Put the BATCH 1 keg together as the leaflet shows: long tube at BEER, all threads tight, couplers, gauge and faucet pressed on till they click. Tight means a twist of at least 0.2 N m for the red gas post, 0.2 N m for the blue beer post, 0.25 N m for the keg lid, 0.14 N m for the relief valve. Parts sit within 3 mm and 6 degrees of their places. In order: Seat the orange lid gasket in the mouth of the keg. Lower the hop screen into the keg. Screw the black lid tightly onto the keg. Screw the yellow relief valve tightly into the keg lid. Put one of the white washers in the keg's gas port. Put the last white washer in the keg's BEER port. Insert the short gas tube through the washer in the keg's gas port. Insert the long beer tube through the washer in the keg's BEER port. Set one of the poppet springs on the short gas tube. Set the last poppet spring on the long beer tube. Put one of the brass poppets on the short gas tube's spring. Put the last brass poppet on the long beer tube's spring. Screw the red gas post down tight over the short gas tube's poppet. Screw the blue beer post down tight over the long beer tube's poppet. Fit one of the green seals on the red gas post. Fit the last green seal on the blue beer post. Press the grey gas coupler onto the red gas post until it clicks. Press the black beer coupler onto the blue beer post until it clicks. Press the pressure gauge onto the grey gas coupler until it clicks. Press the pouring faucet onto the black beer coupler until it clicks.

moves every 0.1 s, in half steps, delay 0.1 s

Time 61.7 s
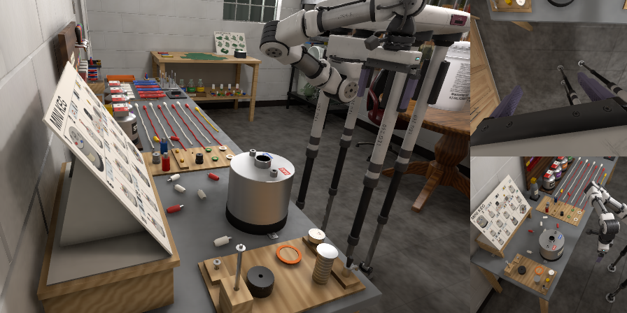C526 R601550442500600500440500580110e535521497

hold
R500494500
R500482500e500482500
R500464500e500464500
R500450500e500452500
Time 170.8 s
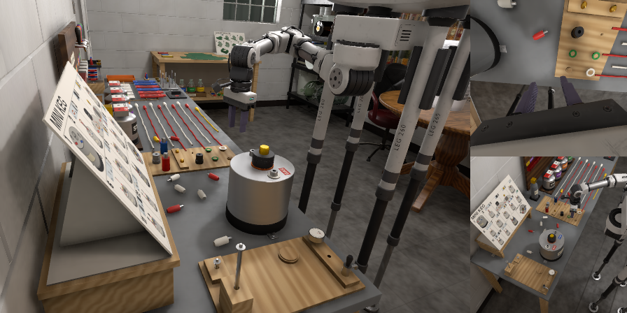C526 R509594492500600500437500578046e559526566

R472556590501536502500
R472560587501538502500e540518516
R476562582500538500500e525484505
R478562575500538500500e511466498
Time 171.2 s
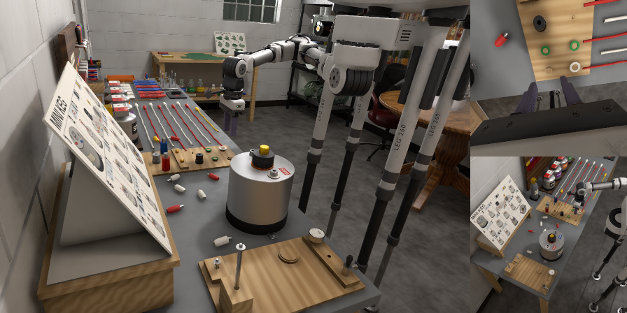C526 R503608512500600499462500592046e570532571

R481558564501536502500e502476496
R485558553501532502500e500504500
R489552539500522500500
R493546522500510500500
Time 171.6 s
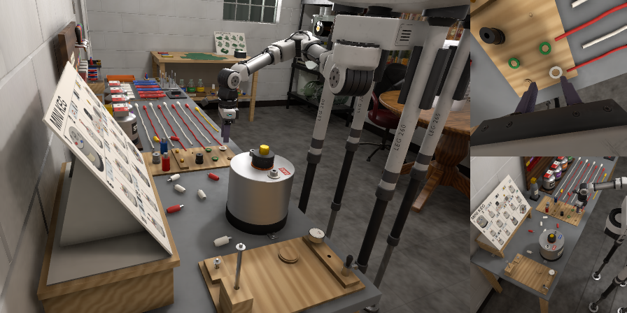C526 R499619524500600500483500598046e571529571

R497532508
hold
R500502500
hold
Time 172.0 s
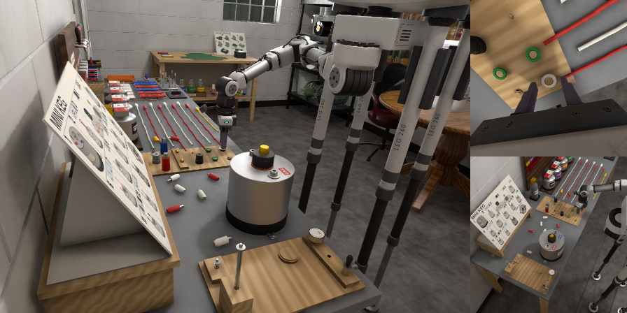C526 R498626527500600500487500599046e570534572

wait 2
R500508500500500500496
R501516502
R500518500
R500514500500500500496
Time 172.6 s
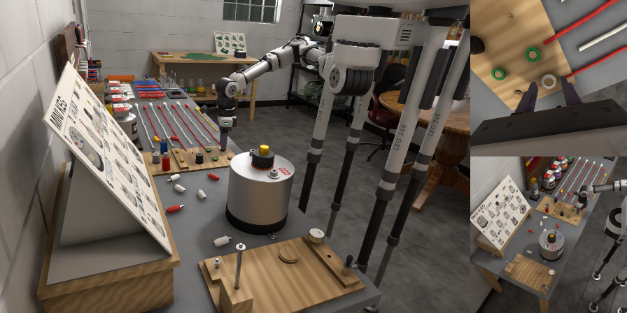C526 R499628527500600500487500599042e570535572

R500508500
hold
hold
R500500500500500500496
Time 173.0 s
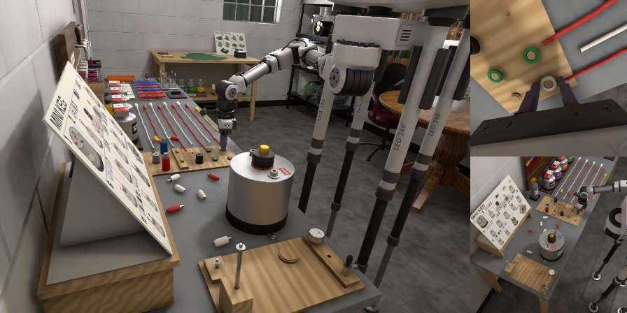C526 R499629527500600500487500599038e570536572

hold
R500500500500500500496
hold
R500500500500500500496
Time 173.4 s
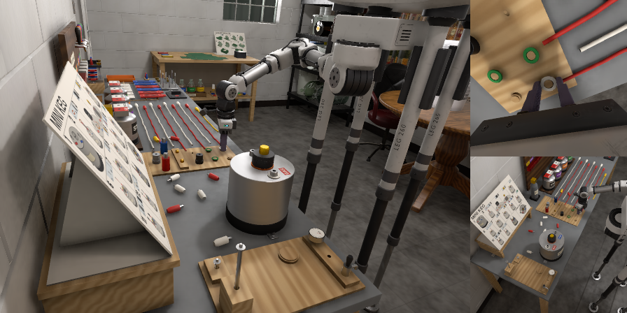C526 R499629527500600500487500599030e570536572

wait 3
R500486497
R502470490500504500500
R508454472500514500500e499468496
R513448451500526500500
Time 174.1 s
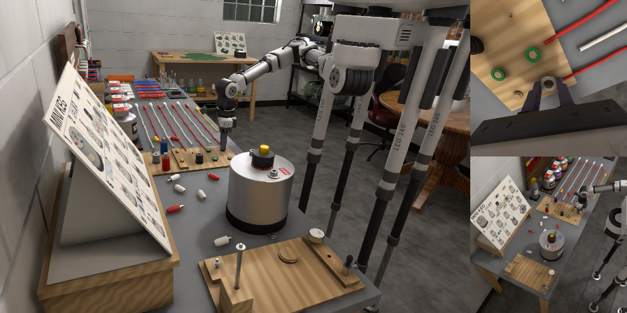C526 R499625526500600500489500599030e570533571

R518444429500532500500
R522444415499532498500
R524446408500530497500e464464483
R525446407500528497500e456464477
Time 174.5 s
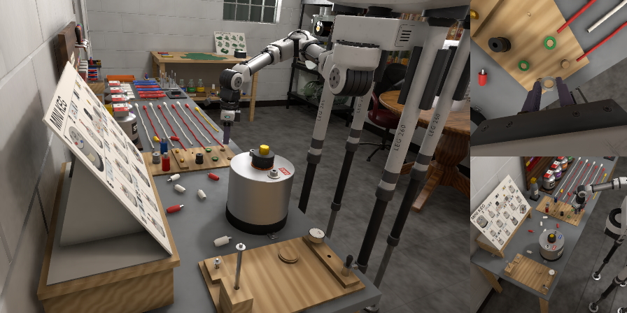C526 R503614511500600500511500599030e565526569

R525450404499526498500e454468474
R525452404499526498500e451470471
R525454404500524500500
R525454404500524500500
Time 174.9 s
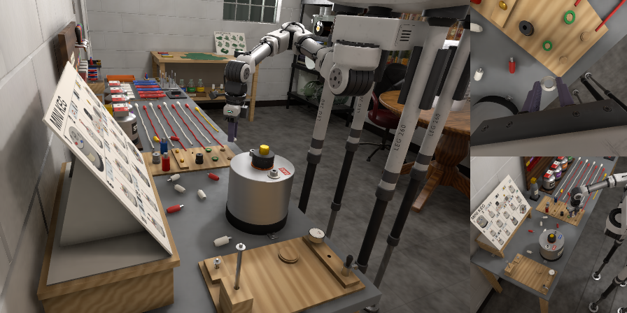C526 R507605494500600500527500596030e558521564

R524456402500524500500
R524458402499524498500e431504457
R524460402499524498500e427508449
R526462401499526498500e428492438
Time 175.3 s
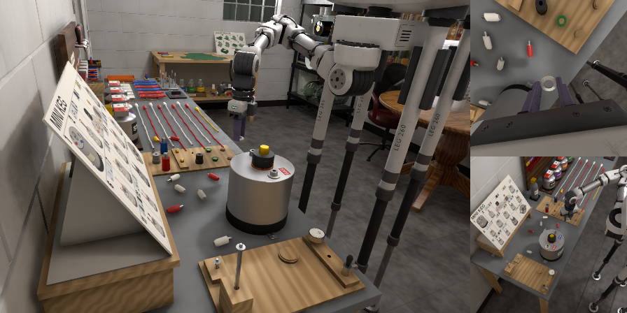C526 R512594471500600500545500589030e541518553

R524464400500530500500e426492429
R524466400500532500500e425506425
R522474407498534501500
R520484416500534500500
